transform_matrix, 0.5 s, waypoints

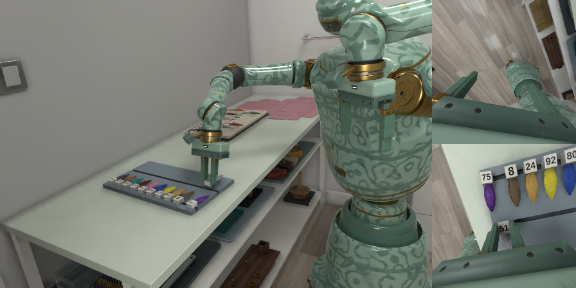R 602 -27 49, 18 16 -97, 65 -76 0, 22. L 337 334 250, -4 0 -100, 1 -100 0, 110. Base. Camera 769 889 490, -20 -92 -33, -96 25 -10
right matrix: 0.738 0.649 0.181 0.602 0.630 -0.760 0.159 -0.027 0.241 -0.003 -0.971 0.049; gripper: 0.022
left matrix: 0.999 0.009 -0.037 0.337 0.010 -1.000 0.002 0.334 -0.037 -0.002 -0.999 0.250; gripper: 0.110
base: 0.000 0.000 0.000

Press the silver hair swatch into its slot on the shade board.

right matrix: 0.880 0.421 0.220 0.588 0.409 -0.907 0.103 -0.130 0.243 -0.001 -0.970 0.081; gripper: 0.000
left matrix: 0.999 0.010 -0.036 0.337 0.010 -1.000 0.002 0.334 -0.036 -0.002 -0.999 0.250
